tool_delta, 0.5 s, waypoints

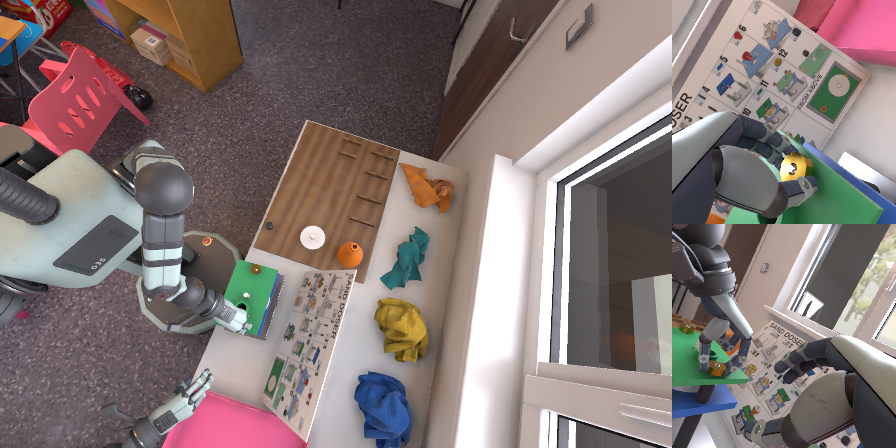R -254 842 -95, 27 75 60, 82 -51 27, 50, tips 13 8 105, 20 71 105, 5 71 105, -8 34 55. L -187 900 37, 0 100 1, -88 -1 48, 20, tips 19 -22 104, 19 -57 105, 4 -54 104, -8 -34 50. Base. Camera 1829, 9 93 35, 100 -10 0

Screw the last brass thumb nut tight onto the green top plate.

R499500500500500500501t500500500i500500500m500500500r500500500 L500498499502500573484t493470488i498515495m501511496r500499497 B500500500
